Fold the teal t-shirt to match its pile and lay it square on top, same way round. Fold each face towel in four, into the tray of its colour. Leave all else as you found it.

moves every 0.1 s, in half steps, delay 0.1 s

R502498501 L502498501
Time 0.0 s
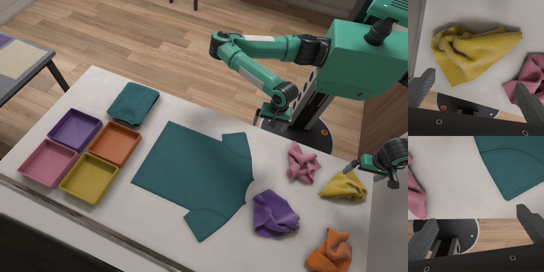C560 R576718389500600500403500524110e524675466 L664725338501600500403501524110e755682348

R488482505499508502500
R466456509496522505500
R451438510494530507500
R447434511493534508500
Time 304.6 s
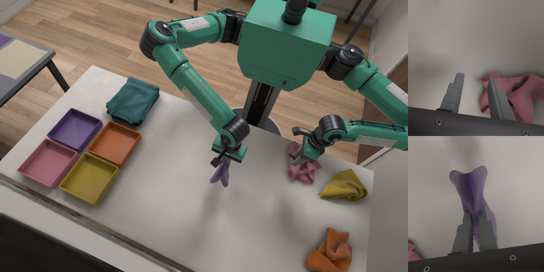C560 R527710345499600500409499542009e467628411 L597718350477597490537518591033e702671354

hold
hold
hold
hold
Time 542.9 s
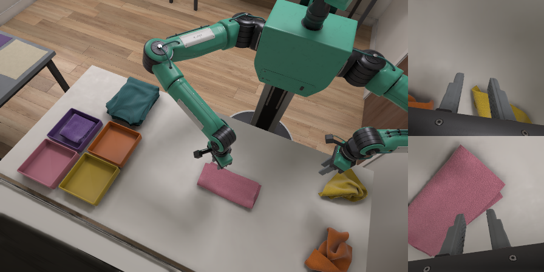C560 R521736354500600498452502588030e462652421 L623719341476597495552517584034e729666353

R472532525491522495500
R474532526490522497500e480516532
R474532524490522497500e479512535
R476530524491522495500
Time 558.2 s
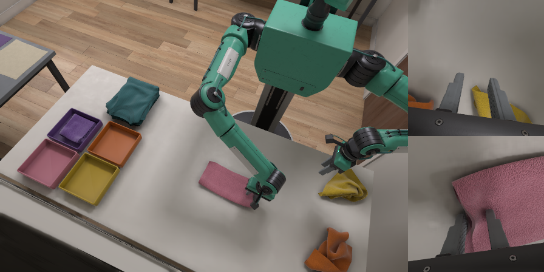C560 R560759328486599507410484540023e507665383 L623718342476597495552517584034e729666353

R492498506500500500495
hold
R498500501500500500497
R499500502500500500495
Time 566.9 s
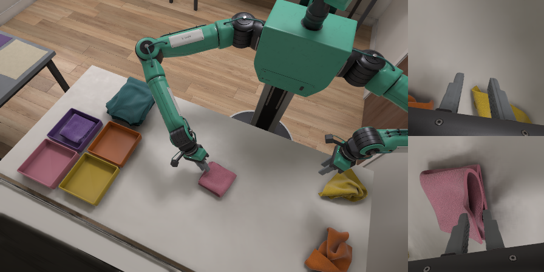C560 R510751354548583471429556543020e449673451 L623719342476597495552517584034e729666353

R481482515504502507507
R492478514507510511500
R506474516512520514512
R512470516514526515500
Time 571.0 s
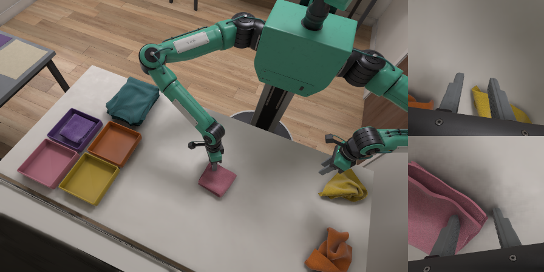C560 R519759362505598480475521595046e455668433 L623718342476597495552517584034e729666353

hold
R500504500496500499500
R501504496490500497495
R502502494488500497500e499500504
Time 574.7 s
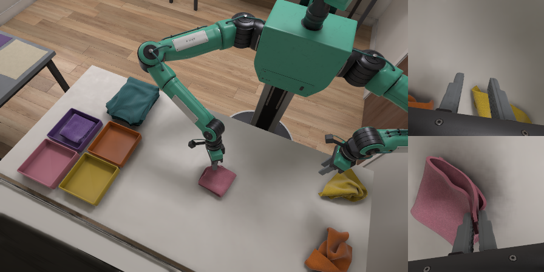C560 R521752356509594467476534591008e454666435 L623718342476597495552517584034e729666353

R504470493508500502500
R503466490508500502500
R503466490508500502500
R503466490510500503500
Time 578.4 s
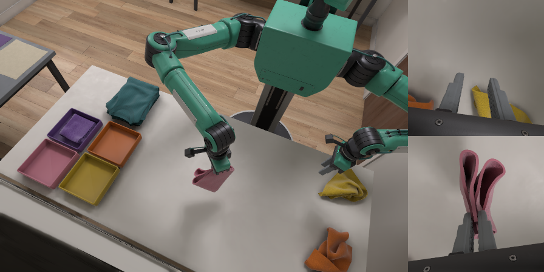C560 R517706334502600493464507593007e467642417 L623718342476597495552517584034e729666353

hold
hold
hold
hold
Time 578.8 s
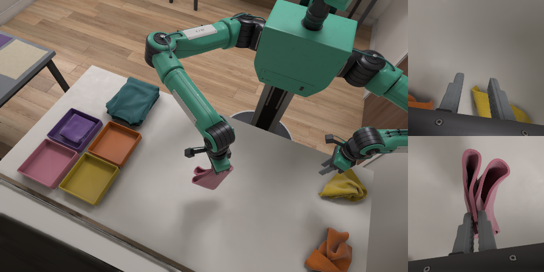C560 R517706334503600493464507593007e467642417 L623718342476597495552517584034e729666353

hold
hold
B500498500
B501492500
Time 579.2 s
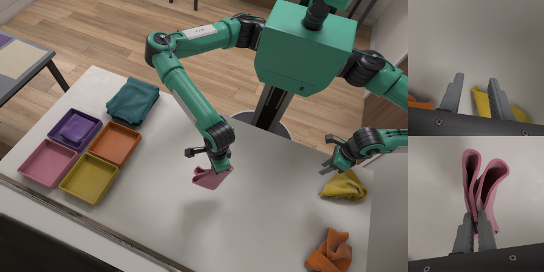C560 R517706334502600493464507593007e466642417 L623719342476597495552517584034e729666353

B501483500
B502475500
B502468500
B503461500
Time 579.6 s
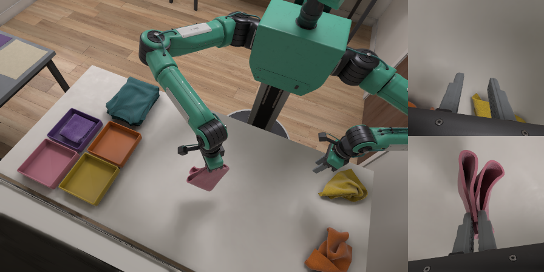C560 R507706338502600493464507593007e457642421 L614718345476597495552517584034e719666356

B503454500
B504448500
B504443501
B504438500
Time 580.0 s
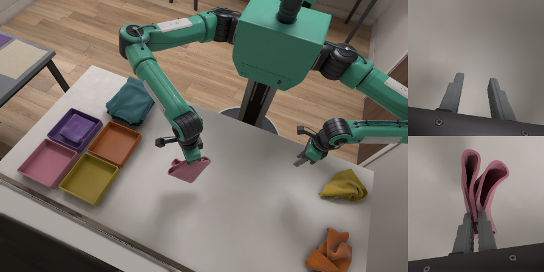C560 R488706345502600493464507593007e437642428 L594718352476597495552517584034e700666363

B504433500
B505431500
B505428500
B505427500
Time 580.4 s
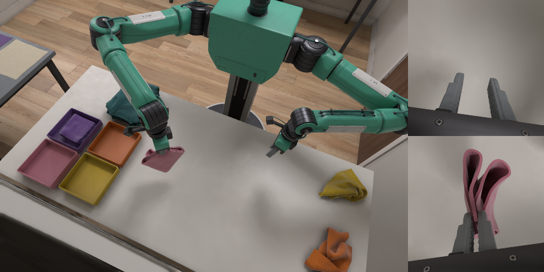C560 R460706355503600493464507593007e410642438 L567718362476597495552517584034e673666374

B505425500
B505426501
B505428500
B505430500
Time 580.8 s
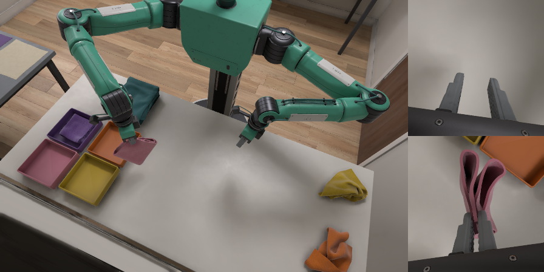C560 R431706365503600493464507593007e381642448 L538718373476597495552517584034e643666384

B505434500
B505437500
B504441500
B503447500
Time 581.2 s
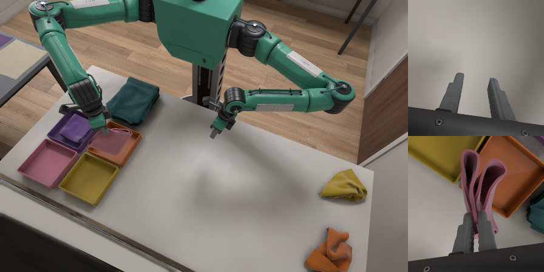C560 R403706375503600493464507593007e355642457 L509718383476597495552517584034e618666393

B503453500
B503459500
R502498501 B503466501
B502474501
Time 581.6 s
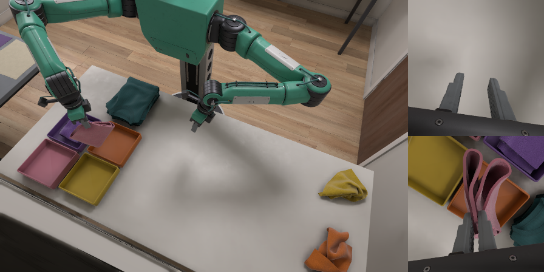C560 R389706380503600493464507593007e339642463 L495718388476597495552517584034e601666400

B501482500
B501490499
hold
hold
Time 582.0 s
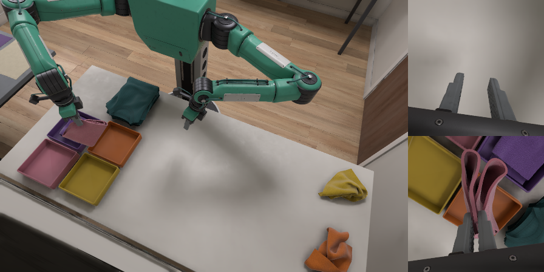C560 R384706382503600493464507593007e334642465 L490718390476597495552517584034e596666401

hold
hold
hold
hold
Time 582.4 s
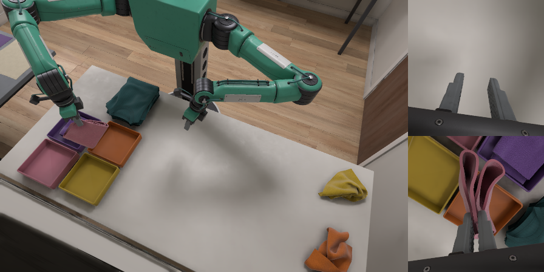C560 R384706382503600493464507593007e334642465 L491718389476597495552517584034e596666401

R473498486498500499500
R445498467496500499500
R431500459496500499500
R433498459496498499500
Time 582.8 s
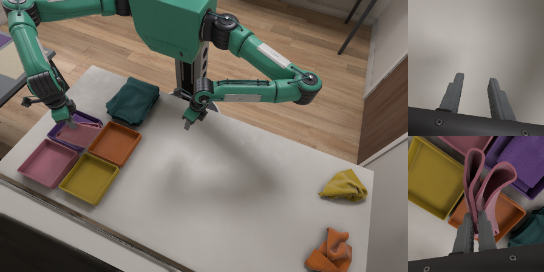C560 R375706376503600491464509593007e333644465 L491718389476597495552517584034e597666401

R435498460496498499500
R434498462494500498500
R432498461494500498500
R432496461494500498500
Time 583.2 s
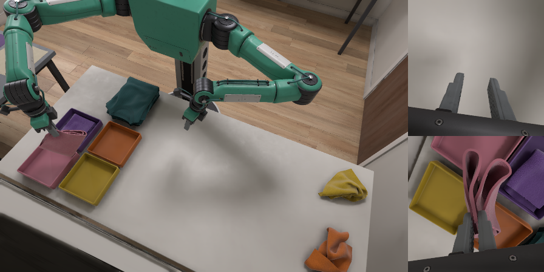C560 R359706366505599488464513592007e334647464 L491718389476597495552517584034e597666401

R433498459
R435498460494500500500
R435498460
R439500461494500498500
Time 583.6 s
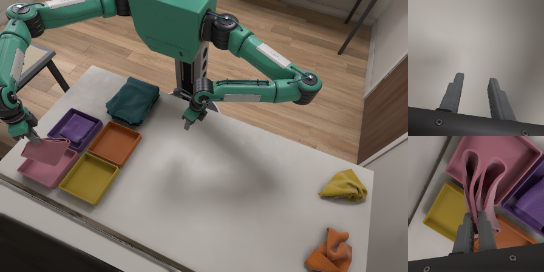C560 R345706357506599485465516592007e336650459 L491718389476597495552517584034e597666401

R466510467490500497500
R493522475485498495500
R508528479483498495500e497518503
R510528482483500495500e495520503
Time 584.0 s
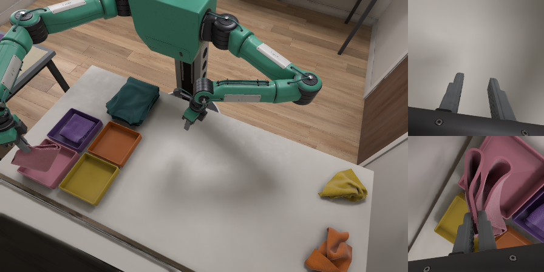C560 R343711351509597478465524590007e337654458 L491719389476597495552517584034e597666401

R505524489487500496500
R503524497488500497500
R502526501490500497500
R500522500490500497500
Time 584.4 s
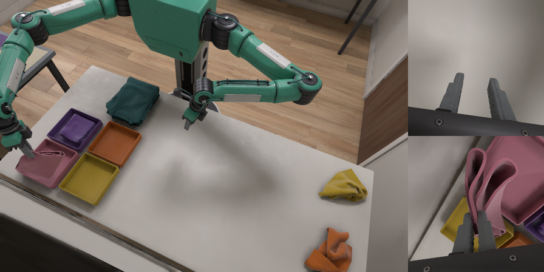C560 R344717349512594469466533588007e335658460 L491718389476597495552517584034e597666401

R499524502491500495500
R499524504491500495500
R497522512492500498500
R494518521492500498500
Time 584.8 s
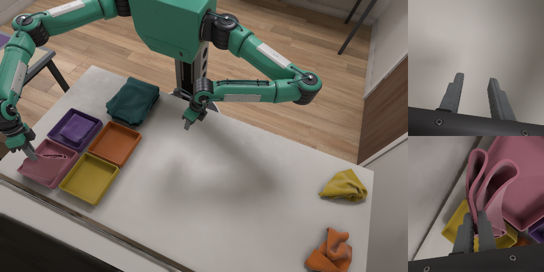C560 R343722350514592464466538586007e333661463 L491719389476597495552517584034e597666401

R491516524492500498500
R490516526495500496500
R492518527495500496500
R492518527494500498500
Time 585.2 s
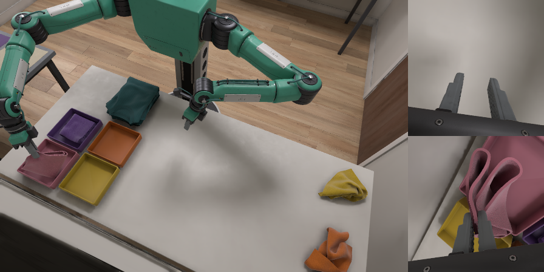C560 R342725355516591461467542585007e328664469 L491718389476597495552517584034e597666401

R491518524492500498500
R491518524
R490520526495500496500
R493522525
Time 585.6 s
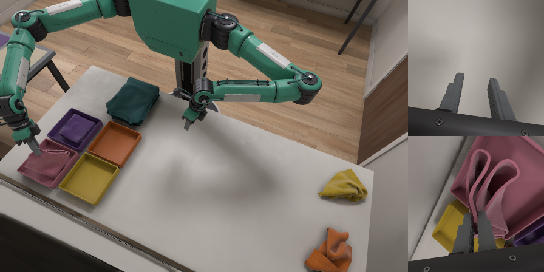C560 R340730360517589457468546583007e324666476 L491718389476597495552517584034e597666401

R493526525
R493524523496500499500
R491524524
R491524524
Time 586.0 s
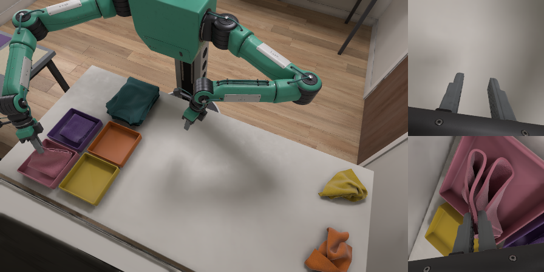C560 R338735365517588456468547582007e322669481 L491718389476597495552517584034e597666401

R493524523498500499500
R491524522496500499500
R494524519498500499500
R495522515
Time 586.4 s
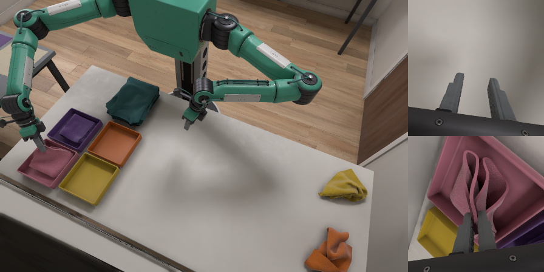C560 R336741369518588455469548582007e320672485 L491718389476597495552517584034e597666401

R497522512502500501500e501502496
R497522512e502502494
R498520512e501508496
R496520513502500501500e501510502
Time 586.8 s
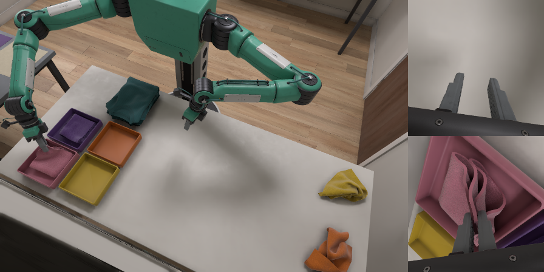C560 R336746371517588456468547582007e320672485 L491718389476597495552517584034e596666401

R496522513
R497520512501500502500
R500518508501500502500
R501514504504500501500
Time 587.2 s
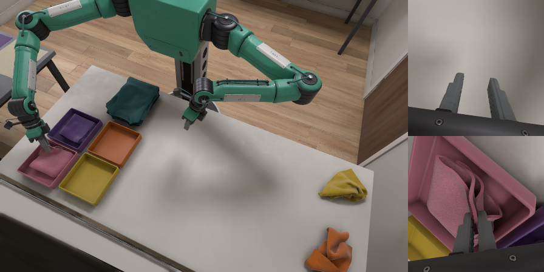C560 R335751373516589458468545583007e320674486 L491718389476597495552517584034e596666401

R501514502504500501500
R501516502504500501500
R499516504506500502500
R499514504
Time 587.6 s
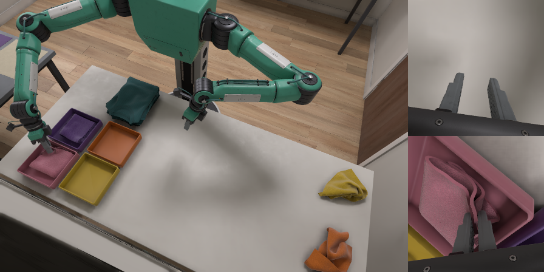C560 R335754373515591461467542585007e321675484 L491718389476597495552517584034e596666401

R501508504
hold
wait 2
R499498502
R499492504
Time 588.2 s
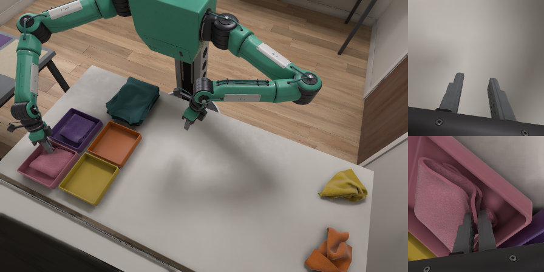C560 R335755373515591461467542585007e321676483 L491718389476597495552517584034e596666401

R499490504498500499500
R501490504498500499512
R498494508
R497496512
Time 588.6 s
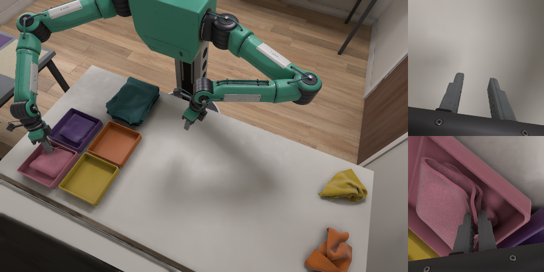C560 R335754374516591461467542585019e321675485 L491718389476597495552517584034e596666401

R497498510
R498498508
R498496508
R499492510
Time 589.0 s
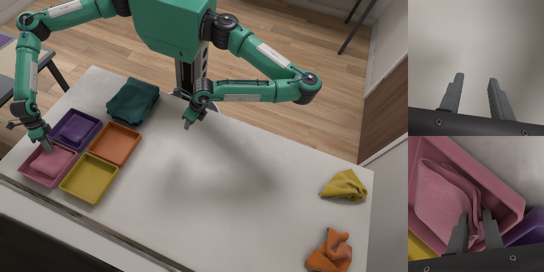C560 R334754376516591461467542585019e320675486 L491718389476597495552517584034e596666401

R498490512
R497490512
R495488511
R497484510
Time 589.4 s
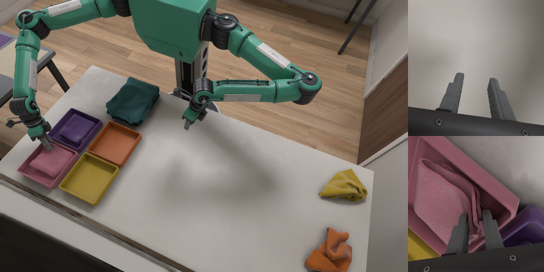C560 R333752378516591461467542585019e319674489 L491718389476597495552517584034e597666401

R497482510
R497480510501500502500
R497480512
R499480510502500501504
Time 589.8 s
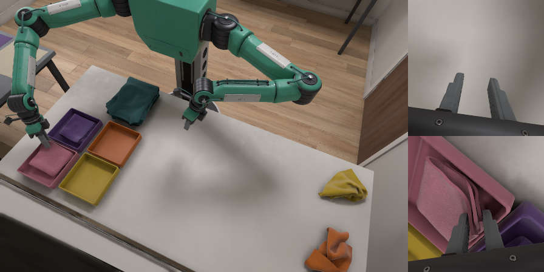C560 R332748380515591461467541585019e318672491 L491718389476597495552517584034e597666401

R499476510506500502500
R498468506510500503503
R498464506512500503500
R500464506513500504504
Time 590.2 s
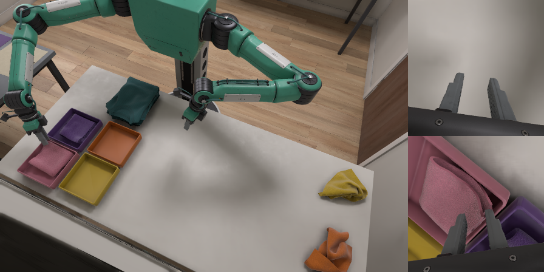C560 R332743381513593467466536587026e318669490 L491718389476597495552517584034e596666401

R500464506513500506500
R503462505513500506510
R514458502513500506500
R528452496517500507510e516466461 Le497502497
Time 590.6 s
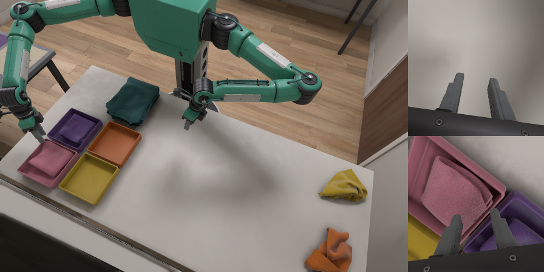C560 R332736382510596475465527590040e319664486 L491718389476597495552517584034e596666401

R535450494519500508500e521462456
R538448492519500506510
R535450494517500505500
R535446494517500507510
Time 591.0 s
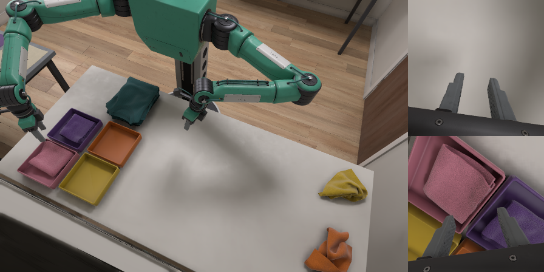C560 R339726380505599487464514592060e323656478 L491719389476597495552517584034e596667401

R535450496519500508500
R533452495517500507500
R522468496510500503500
R508488500504500501500
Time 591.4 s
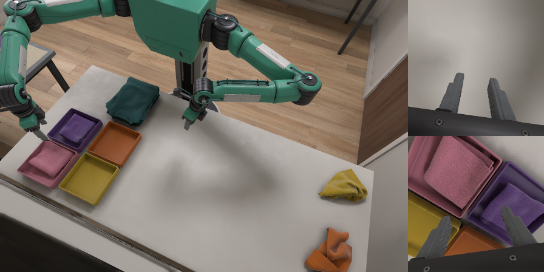C560 R346716378500600500464501593070e328651470 L491719389476597495552517584034e596667401

hold
hold
R523492513501512498500
R548486521499526496500
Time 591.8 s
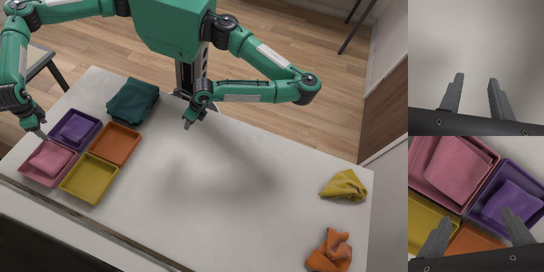C560 R346716379500600500465500594070e328651470 L491718389476597495552517584034e596667401

R560482524499532496500
R559484526501532496500
R559484526502532494500
R558484523500532494500e499488502
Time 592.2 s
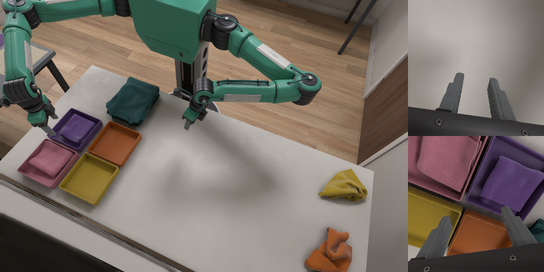C560 R360712384504600500490500599070e328649472 L491718389476597495552517584034e597667401

R558484523500532494500e502484501
R556486523501530496500
R537490517501518496500
hold
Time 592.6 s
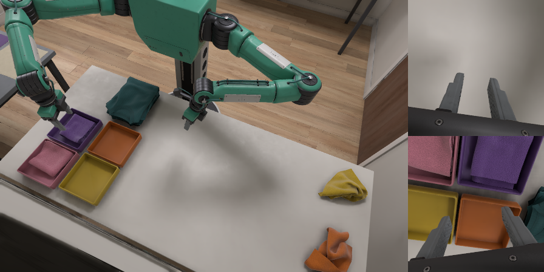C560 R370710388506600499509500600070e328646473 L491719389476597495552517584034e596667401

hold
R498500501500500500500
R495500503500502500503
R475506501498506493500
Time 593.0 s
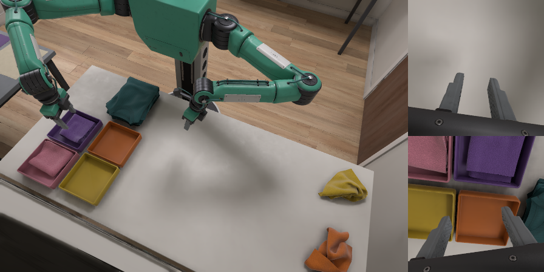C560 R371710388507600499510500599071e328646473 L491718389476597495552517584034e596667401

R451512498497510489500
R436516498496512486500
R434516499496512484503
R434516499496512484500
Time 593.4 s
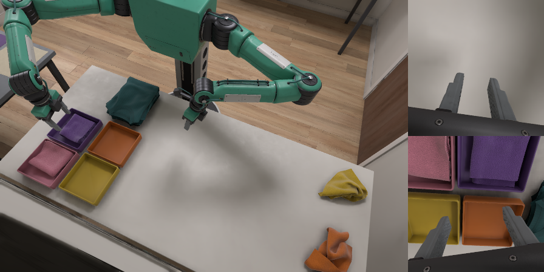C560 R360712387515599496517501598076e323651479 L491718389476597495552517584034e596667401

R436514498496512484500
R437514496496512486500
R436514498496512486504
R436516498496512486500
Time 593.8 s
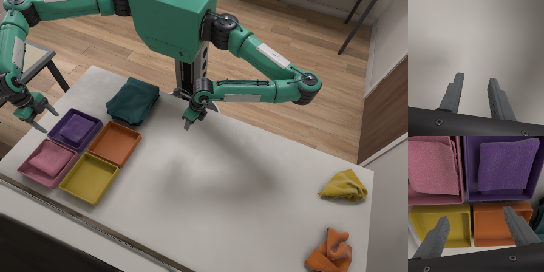C560 R345716386527596492527501596080e321656483 L491718389476597495552517584034e597667401

R438516496496512486500
R449520497496508486500e498520499
R461524499496506486504e500518500
R468530501494506486500
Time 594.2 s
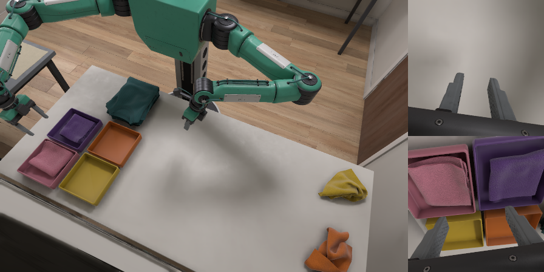C560 R335720385535593488533500594084e320660485 L491718389476597495552517584034e596666401

R468532501494506486500
R466528500494504486500
R466528500493504488504
R466528500493504488500
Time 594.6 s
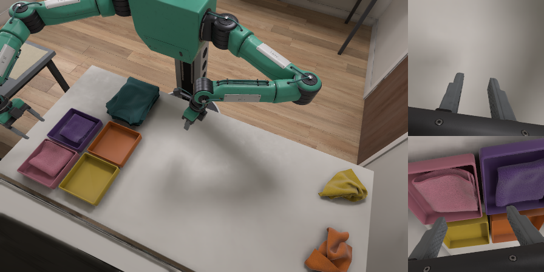C560 R327727385544588483536500593088e319666486 L491718389476597495552517584034e597666401

R466528500494506486500
R466530500496506486500
R471526500495504488500
R483516501496502493500
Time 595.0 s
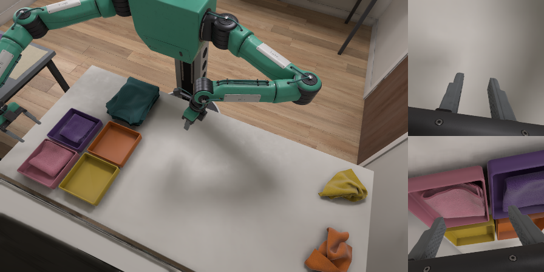C560 R319734384553582477540500592088e321673484 L491718389476597495552517584034e597666401

R495504503499502498503
hold
R501496502500500500500
hold
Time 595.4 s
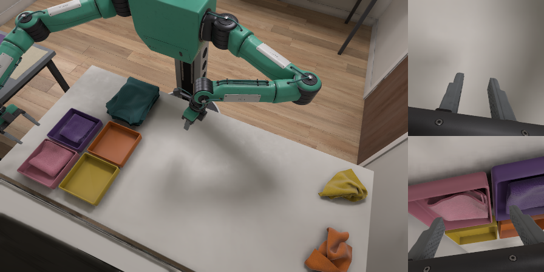C560 R319734385554581476540500591091e321673484 L491718389476597495552517584034e597666401

hold
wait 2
R502496501
hold
hold
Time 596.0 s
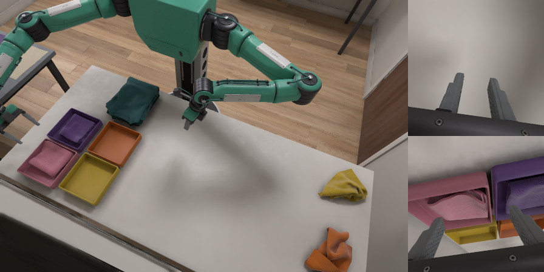C560 R319734384554581476540500591091e321673484 L491718389476597495552517584034e596666401

hold
R512490489501510504493
R523484478504520507500
R529480471504524507493
R528482471504524507500
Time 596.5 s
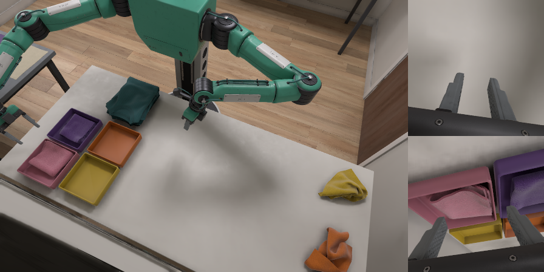C560 R322733381549583473549500587077e320671485 L491718389476597495552517584034e596666401

R525482472504524507493
R527486473506524508500
R528494469506524508494
R532506464506526508500
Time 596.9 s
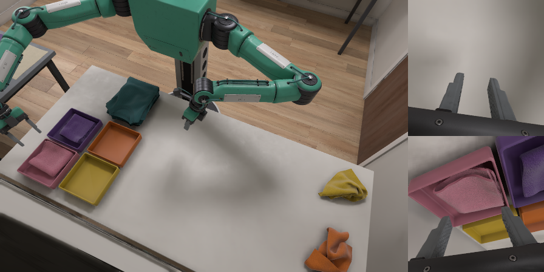C560 R327730375539587469563499577064e321667482 L491718389476597495552517584034e596666401

R532512462507526506495
R532512462507526506500e520486460
R532512464507528506494
R532512464506528508500
